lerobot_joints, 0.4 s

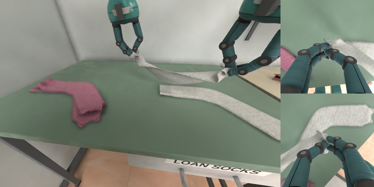R joints 100 64 -83 124 -101 83 46, 436 -171 284, 27 -11 -96, -78 -60 -15, 0, tips 0 -7 146, 12 6 148, -12 5 147. L joints 88 48 -64 90 -101 81 -28, 561 99 285, 24 -13 -96, 1 -99 13, 0, tips 0 5 146, 12 -5 147, -12 -5 148. Torso joints 471. Base. Head 9 36. Camera 194 13 358, 80 12 -58, 15 -99 0
{"right_j1.pos": 99.5, "right_j2.pos": 64.1, "right_j3.pos": -82.9, "right_j4.pos": 123.6, "right_j5.pos": -100.8, "right_j6.pos": 82.9, "right_j7.pos": 46.0, "right_grip.pos": 0, "right_thumb_x.pos": 0.0, "right_thumb_y.pos": -6.6, "right_thumb_z.pos": 146.4, "right_index_x.pos": 11.5, "right_index_y.pos": 5.8, "right_index_z.pos": 147.9, "right_middle_x.pos": -11.5, "right_middle_y.pos": 5.4, "right_middle_z.pos": 147.2, "left_j1.pos": 88.2, "left_j2.pos": 48.0, "left_j3.pos": -64.5, "left_j4.pos": 90.5, "left_j5.pos": -100.8, "left_j6.pos": 81.1, "left_j7.pos": -27.5, "left_grip.pos": 0, "left_thumb_x.pos": 0.0, "left_thumb_y.pos": 5.1, "left_thumb_z.pos": 146.1, "left_index_x.pos": 11.5, "left_index_y.pos": -5.4, "left_index_z.pos": 147.3, "left_middle_x.pos": -11.5, "left_middle_y.pos": -5.4, "left_middle_z.pos": 147.6, "t1.pos": 471.3, "forward.pos": 0.0, "left.pos": 0.0, "turn_left.pos": 0.0, "pan.pos": 8.5, "tilt.pos": 35.6}

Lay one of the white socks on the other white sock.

{"right_j1.pos": 95.7, "right_j2.pos": 79.8, "right_j3.pos": -84.7, "right_j4.pos": 129.9, "right_j5.pos": -105.8, "right_j6.pos": 80.0, "right_j7.pos": 39.7, "right_grip.pos": 0, "right_thumb_x.pos": 0.0, "right_thumb_y.pos": 24.9, "right_thumb_z.pos": 125.8, "right_index_x.pos": 11.5, "right_index_y.pos": -20.1, "right_index_z.pos": 133.1, "right_middle_x.pos": -11.5, "right_middle_y.pos": -18.4, "right_middle_z.pos": 133.4, "left_j1.pos": 91.7, "left_j2.pos": 35.6, "left_j3.pos": -66.7, "left_j4.pos": 84.9, "left_j5.pos": -106.0, "left_j6.pos": 77.9, "left_j7.pos": -22.6, "left_grip.pos": 0, "left_thumb_x.pos": 0.0, "left_thumb_y.pos": -25.0, "left_thumb_z.pos": 126.0, "left_index_x.pos": 11.5, "left_index_y.pos": 19.0, "left_index_z.pos": 133.8, "left_middle_x.pos": -11.5, "left_middle_y.pos": 19.9, "left_middle_z.pos": 133.1, "t1.pos": 472.6, "forward.pos": 0.1, "left.pos": 0.1, "turn_left.pos": 0.0, "pan.pos": 8.5, "tilt.pos": 35.6}
